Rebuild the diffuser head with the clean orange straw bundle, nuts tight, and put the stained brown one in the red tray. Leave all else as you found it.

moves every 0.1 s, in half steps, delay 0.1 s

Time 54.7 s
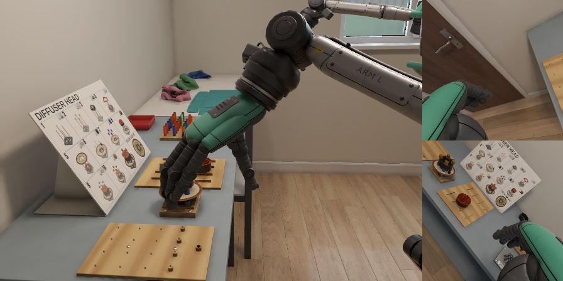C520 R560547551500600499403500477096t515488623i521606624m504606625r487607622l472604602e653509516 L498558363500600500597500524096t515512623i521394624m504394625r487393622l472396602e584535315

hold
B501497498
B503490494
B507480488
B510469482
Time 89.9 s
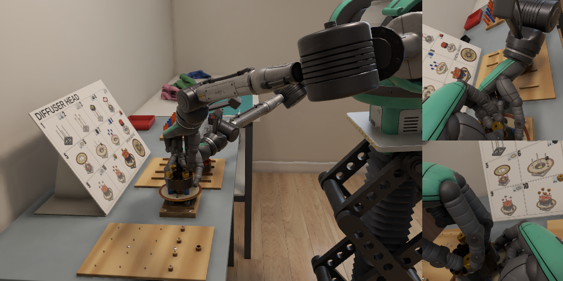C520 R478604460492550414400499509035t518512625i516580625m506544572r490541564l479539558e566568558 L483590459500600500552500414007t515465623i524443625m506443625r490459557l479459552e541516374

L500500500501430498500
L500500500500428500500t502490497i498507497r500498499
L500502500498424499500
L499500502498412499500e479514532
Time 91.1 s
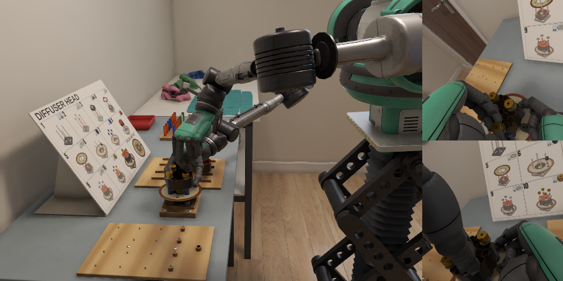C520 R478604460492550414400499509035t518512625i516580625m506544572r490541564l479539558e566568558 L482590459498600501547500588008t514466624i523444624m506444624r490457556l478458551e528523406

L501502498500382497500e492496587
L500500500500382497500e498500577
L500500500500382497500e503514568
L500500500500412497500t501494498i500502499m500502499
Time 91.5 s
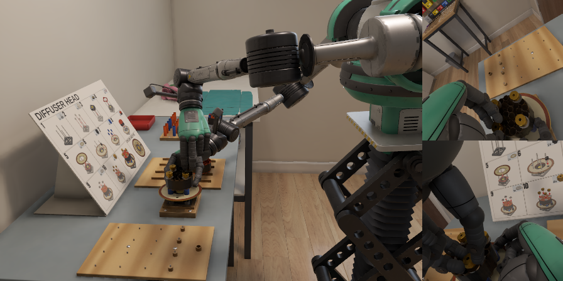C520 R478604460492549413400499509034t518512625i516580626m506544572r490541564l479539558e566568558 L482591460499600500477500597007t514466624i523444624m506444624r490457556l478458551e527523419

L502500501500462497500t500501500i500500499m500501500
L503500500501520498500i500499500m500499500e497484495
L503500500501570498500t501502500i500498500
L500500500501600498500t501502500i500498500m500498499
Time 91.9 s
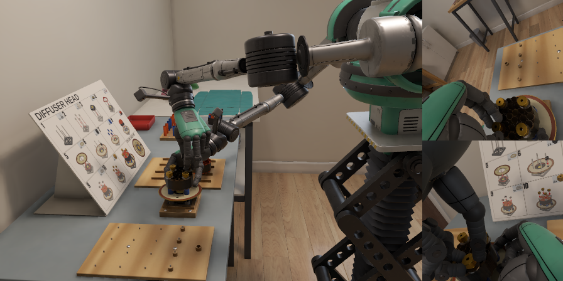C520 R478604460492550414400499509035t518512625i516579625m506544572r490541564l479539558e566568558 L482590459499600500463500593011t514468624i523442624m505442625r490457556l478458551e527524424

L500502500500612497500t500503500i500497500m500497500e498460443
L500500500498614499500t500503500m500497500
L501500498498614499500t500501500i500497500m500497500r500500501l500500501
L501500498501614498500i500497500m500496500r500502504l501502503
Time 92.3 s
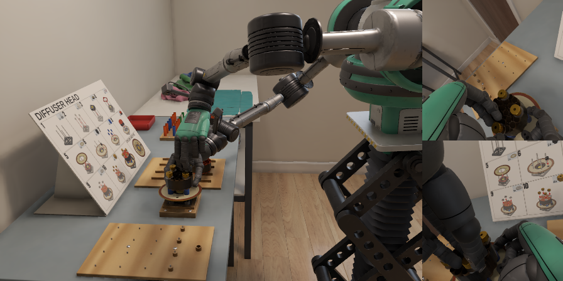C520 R478604460492549414400499509035t518512625i516580625m506544572r490541564l479539558e566568558 L482591459499600500541501591017t514471624i523439624m506439625r490457556l478458551e527516412

L500500500501616498500i500497501r500501503l500501503
L500498500500616500500t501500501m501497501r500502506l501502505
L500498500500616500500i500498501l500501503e534476411
L500500500501614498500r500500504
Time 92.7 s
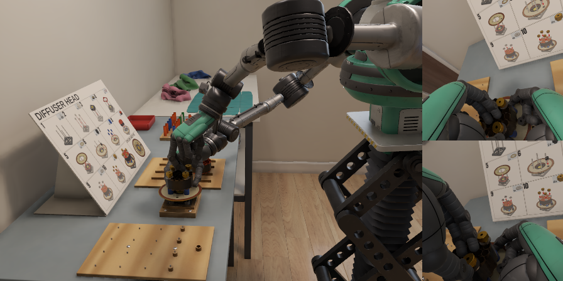C520 R478604460492550414400499509035t518512625i516580625m506544572r490541564l479539558e566568558 L482590459500600500595500531020t514471624i523436625m506435625r490459561l478460555e531511394

L500500500501614498500r500500502l500500502e539486426
L498500499503604500500r500500502
L498498499503586500500r500500502e521484468
L498500499503574500500r500500502l500500502
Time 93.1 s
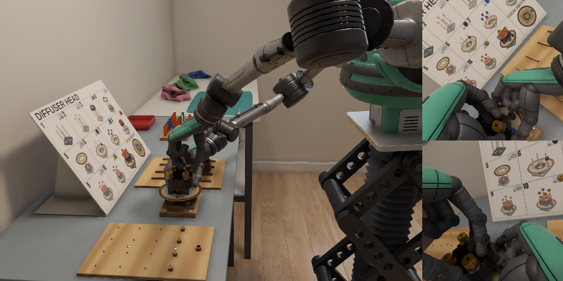C520 R478604460492550414400499509035t518512625i516580625m506544572r490541564l479539558e566568558 L483591459500600499587499450021t515471625i523435625m506435625r490459565l478460558e539506379

L497498500503568500500
L494498500502560501500
L494500500500556500500e501532493
L497500500500556500500e503564484
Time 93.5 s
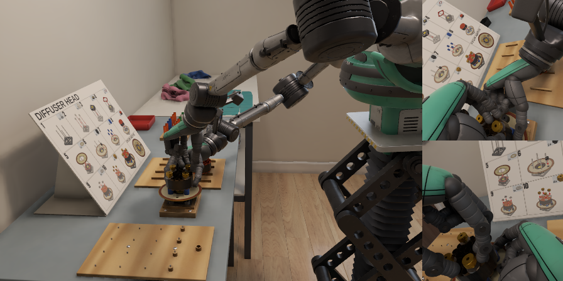C520 R478604460492549414400499509035t518512625i516580625m506544572r490541564l479539558e566568558 L483590460500600500560500420021t515471625i523435625m506435625r490459566l478460559e540504378

L498500499500562500500e502580488
L500504500500574500500e496590505
L497498500502586501500
L500502500500600500500
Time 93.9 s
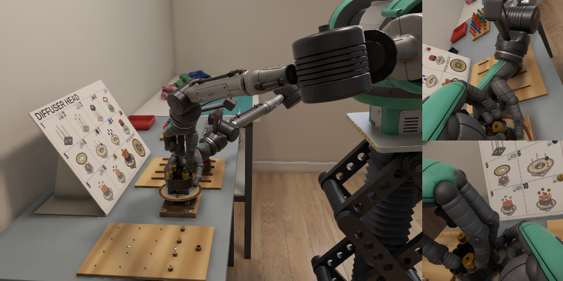C520 R478604460492550414400499509034t518512625i516580625m506544572r490541564l479539558e566568558 L482590459500600500517500401021t515471625i523435625m506435625r490459566l478460559e540519377

L500500503500610500500t500498500i500501500m500501500
L500500503500616500500t500494500i500505500m500505500
L499500502500616500500
L500498500500584500500t500495500i500505500m500505500
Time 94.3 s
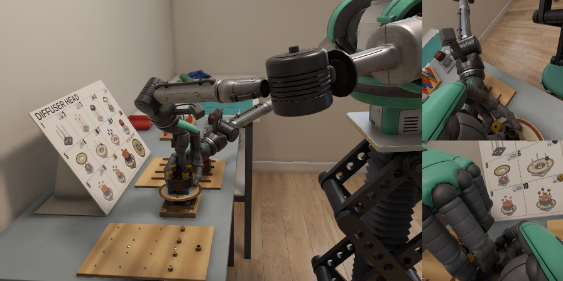C520 R478604460492550414400499509035t518512625i516579625m506544572r490541564l479539558e566568558 L483590460500600501443501418015t515468625i523438625m507438625r490459566l478460559e533528391

L500498500497538500500t500497499i500500499m500500499
L498500499496510502500t500492497i500501499m500501499r500500498l501500499
Lt501487495i499503498m499503498r500500497l501500497
Lt501486495i499505499m499505498
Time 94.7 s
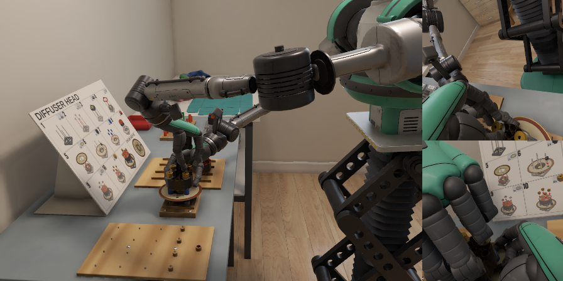C520 R478604460492550414400499509035t517512625i516579625m506544572r490541564l479539558e566568558 L483590459500600500423500437010t516465624i523441624m506440625r490459564l479460558e529528403

L500498503500498500500t501487496r500500497
L500500503500466500500m500505498r500500497l501500498e508492462
L500500500499422502500t500488496l501499498
L500500497499394502500r500500497l500499498
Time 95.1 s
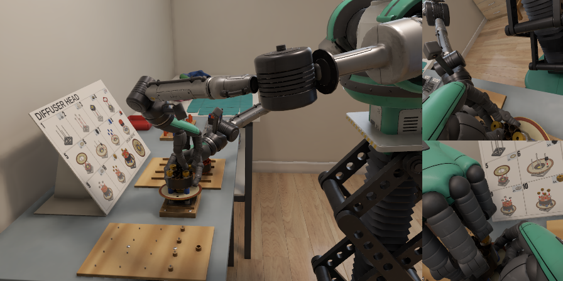C520 R478604461492549413400499509035t518512625i516579625m506544572r490541564l479539558e566568558 L483591460500600499441500419008t516464624i523442625m506441624r490459561l479460555e531527395

L500498497502386501500l500500498e546484392
L499498502503392500500r500500497l500500498
L497498503502400501500l500500498e533460436
L499500502500410500500
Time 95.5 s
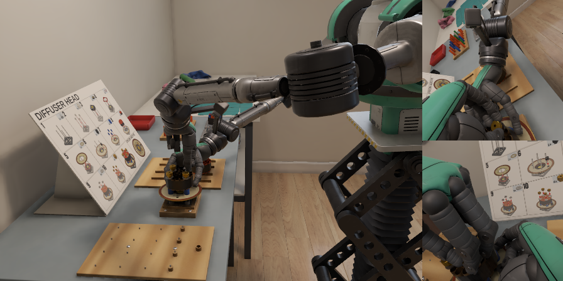C520 R478604460492550414400499509034t518512625i516580625m506544572r490541564l479539558e566567558 L483590459500600499505499400008t516464624i523442625m506440624r490459559l479460553e538525380

L497498500502420501500i499504498r499499498l500499498
L497498500503428500500e509458486
L497500500501432498500e501458498
L499500502500432500500r500498499
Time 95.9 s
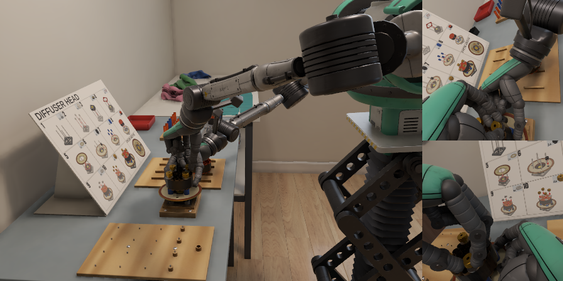C520 R478604460492549413400499509034t518512625i516580626m506544572r490541564l479539558e566568558 L483590459500600500557500418008t516464624i523442624m506440624r490459556l478459551e542516374

L499500502500428500500
L497500500500424500500
L497498500500412500500e480510530
L497498500500396500500
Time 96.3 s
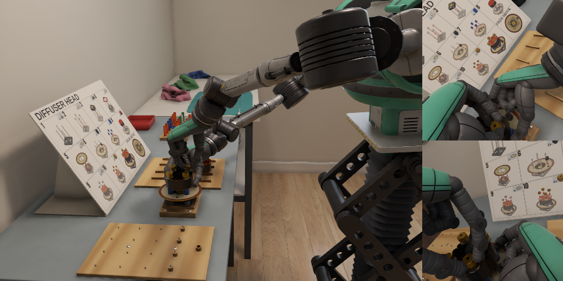C520 R478604460492550414400499509034t518512625i516580625m506544572r490541564l479539558e566568558 L483590460500600500594500465008t515464624i523441624m506440624r490457556l478459551e539515377

L494500500500386500500e460514569
L497500500500384500500
L496500499497382500500e460518594
L498500499498382499500
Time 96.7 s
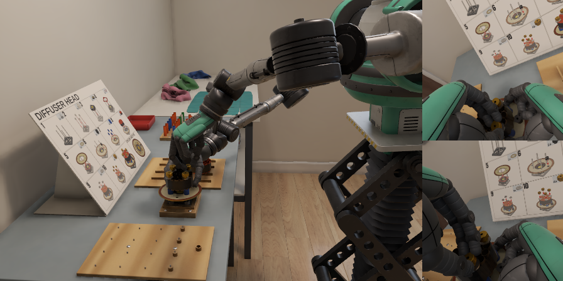C520 R478604460492549414400499509034t518512625i516580626m506544572r490541564l479539558e566568558 L483590460500600501590500545008t515464624i523442624m506441624r490457556l478459551e531519393

L498500499498384499500e475526594
L500500497498384499500
L500500497498384499500e488514589
L503502497498384499500e492496584
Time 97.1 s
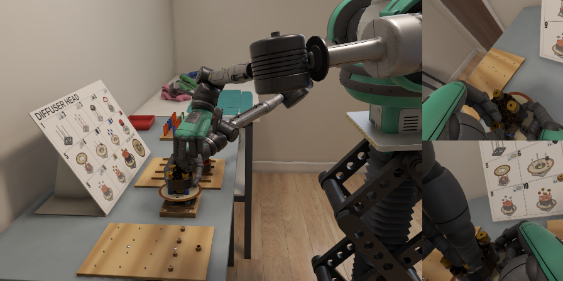C520 R478604460492549414400499509035t518512625i516579625m506544572r490541564l479539558e566568558 L482591460500600501527499596008t516464624i523442624m506441624r490457556l478459551e527524411

L501500498500384500500e496498576
L500498497500384500500t499489497e501510567
L500500497500416500500t500495498i500502499m500502499
L501500498t500501500i500499500m500499500
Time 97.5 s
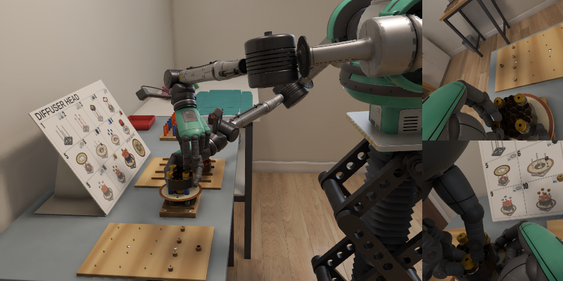C520 R478604460492549414400499509035t518512625i516579625m506544572r490541564l479539558e566568558 L482590460500600500458500591008t515464624i523442624m506441624r490457556l478459551e527524422

L503500500500522500500e498484490
L501500498500572500500t500501500i500498500m500498500
L498500499500602500500t500502500i500498500m500497500e496460449
L498500499501612498500i500498500
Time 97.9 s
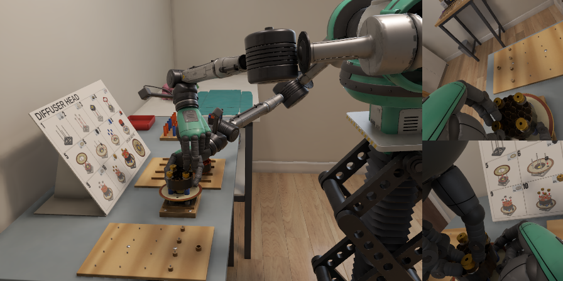C520 R478604460492549414400499509034t518512625i516579625m506544572r490541564l479539558e566568558 L483591460499600500491500600013t516467624i523439624m506439624r490457556l478459551e526520419

L498498499500614500500e501456433
L500500497500616500500t499503500r500501504l500500502
L498500499500616500500m500499500l500500503
L498500499500614500500r500502503
